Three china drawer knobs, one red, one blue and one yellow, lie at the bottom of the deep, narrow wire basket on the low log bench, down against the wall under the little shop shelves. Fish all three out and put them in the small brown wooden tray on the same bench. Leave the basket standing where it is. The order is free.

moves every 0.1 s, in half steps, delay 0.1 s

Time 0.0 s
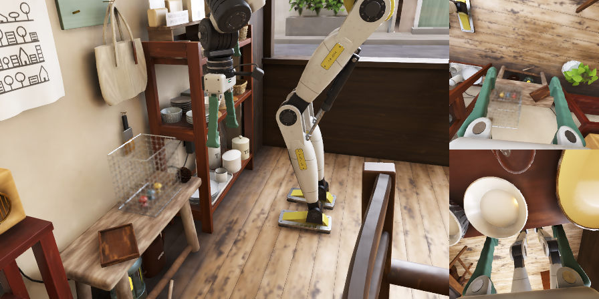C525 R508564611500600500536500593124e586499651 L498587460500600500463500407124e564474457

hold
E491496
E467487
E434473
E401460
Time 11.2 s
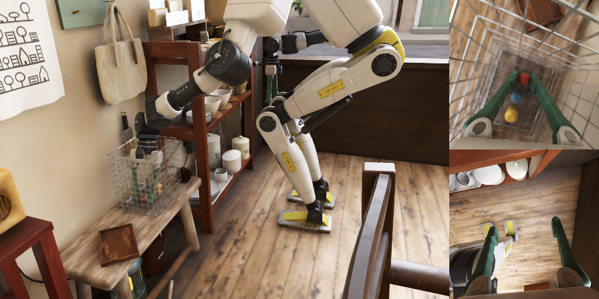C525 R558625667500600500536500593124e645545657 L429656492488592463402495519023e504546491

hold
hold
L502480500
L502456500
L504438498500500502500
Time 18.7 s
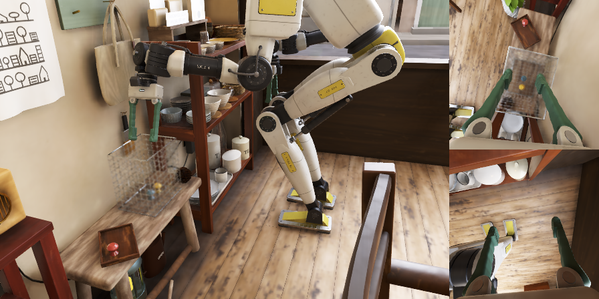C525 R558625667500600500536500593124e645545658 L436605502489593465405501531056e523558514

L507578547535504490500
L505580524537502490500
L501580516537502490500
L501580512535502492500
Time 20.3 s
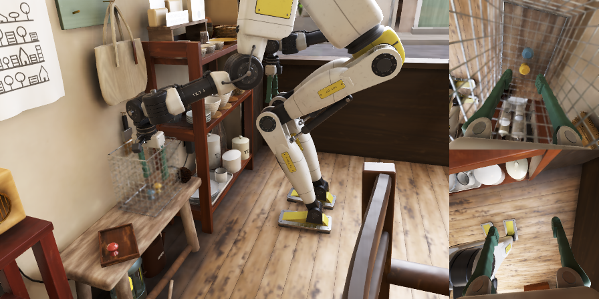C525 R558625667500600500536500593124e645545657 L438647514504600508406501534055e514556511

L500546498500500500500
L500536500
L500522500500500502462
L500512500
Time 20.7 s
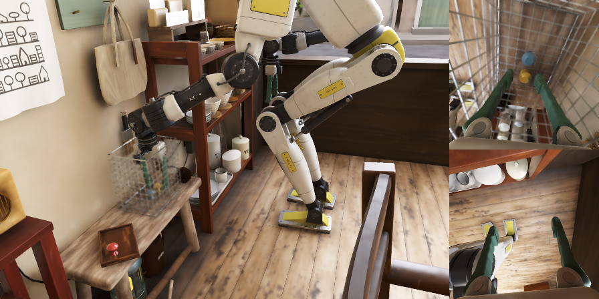C525 R558625667500600500536500593124e645545657 L438656513504600508406501534048e512554508

L500506500
L500504500
hold
hold
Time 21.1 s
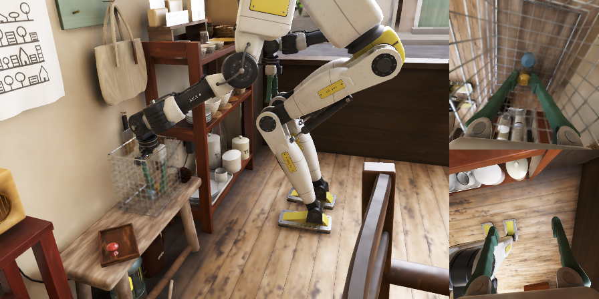C525 R558625667500600500536500593124e645545657 L438657513503600508406500534024e512554508

L500478500
L500456498498502500500
L500436496498504502500
L500426494498504502500
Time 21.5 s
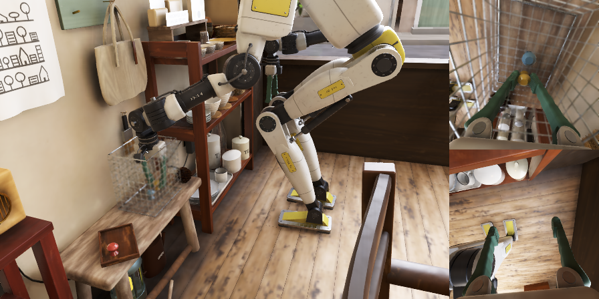C525 R558625667500600500536500593124e645545657 L438651513503600507406500535023e515556509

L500416492494502502500e515512547
L498410492488496501500e512512561
L501410490480488503500
L501416488474480506500
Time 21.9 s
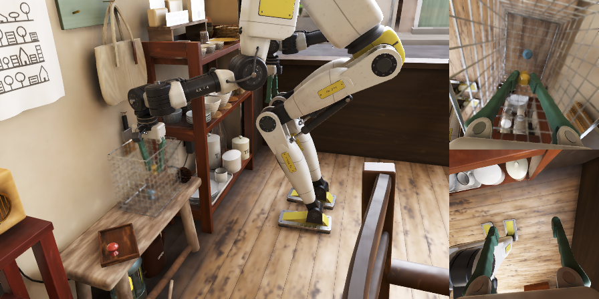C525 R558625667500600500536500593124e645545658 L438632511499600501406499534023e520558520

L499430490473474508500
L499438490477472509500
L499444488479472511500
L497446486481470513500
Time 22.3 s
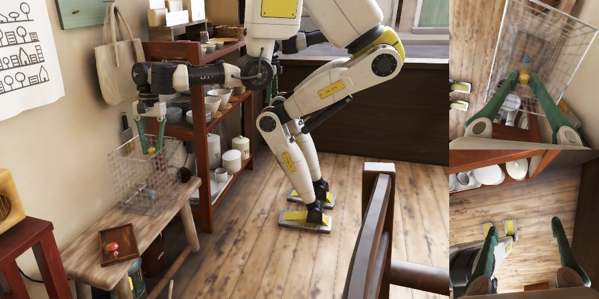C525 R558625667500600500536500593124e645545657 L438617509494598482401497516023e525559518

L495448480481470513500
L494452472483470513500
L488458461485468513500
L485466449489466511500
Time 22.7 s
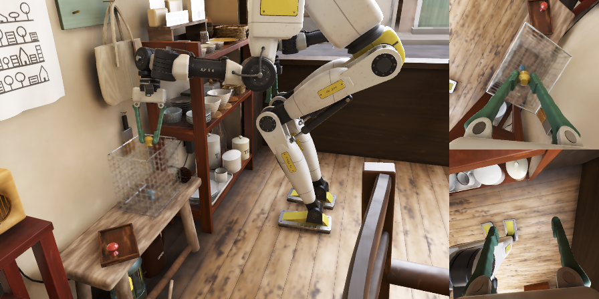C525 R558625667500600500536500593124e645545657 L437606504490594468401488494023e525558511

L482476441493466512500
L480484437495466512500
L480490435497466514500
L480494435501466514500
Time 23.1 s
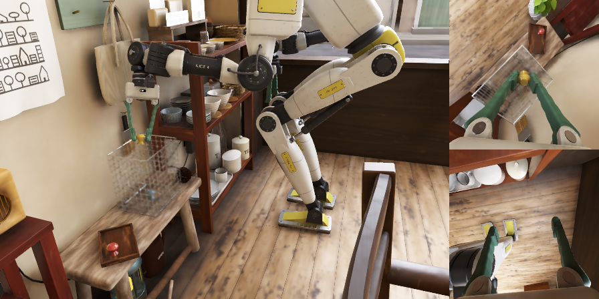C525 R558625667500600500536500593124e645545657 L433602491492592461407479470023e521556503

L480498435501466514500
L478498433501466514500
L480500433503466514500
L482502433505466516500
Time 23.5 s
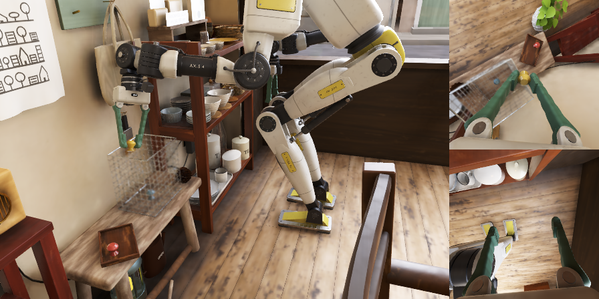C525 R558625667500600500536500593124e645545657 L428601477493591460421471447023e518553497

L480508435505468516500
L482516435505468514500
L483526443509468515500
L487536453513468515500
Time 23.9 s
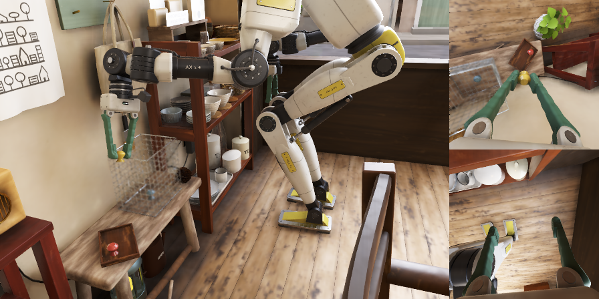C525 R558625667500600500536500593124e645545657 L424604463493592463440466428023e516551492

L490546465515470515500
L491554475517472515500
L495560484517472515500
L497560490517470513500
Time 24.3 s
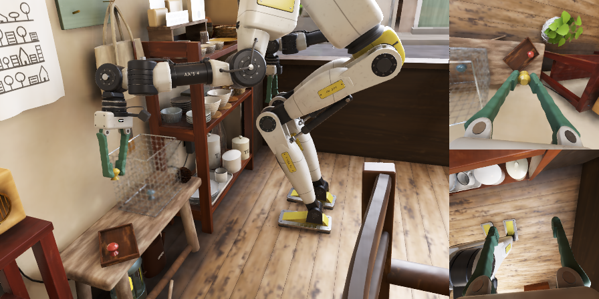C525 R558625667500600500536500593124e645545658 L422613456491595471459470414023e514551493

L498562496517470513500
L498564500519470513500
L498568500519472513500
L500572502519476511500
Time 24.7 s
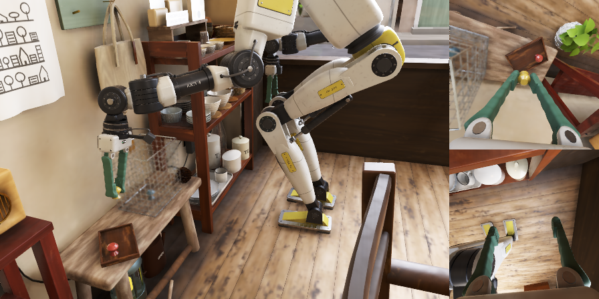C525 R558625667500600500536500593124e645545658 L422628454486598484485482403023e511551497

L500572502515482509500
L500566502514490507500
L500550502508496504500
L500532502504498502500
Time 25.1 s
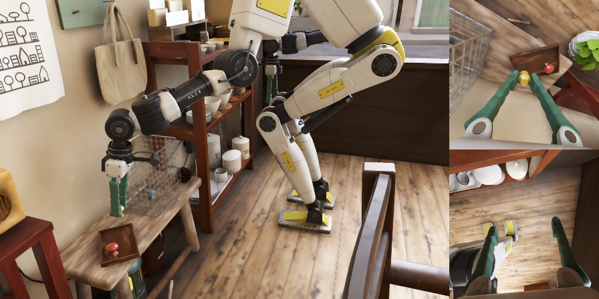C525 R558625667500600500536500593124e645545657 L422643454482598494497493400023e507550497

L500516500
hold
hold
hold
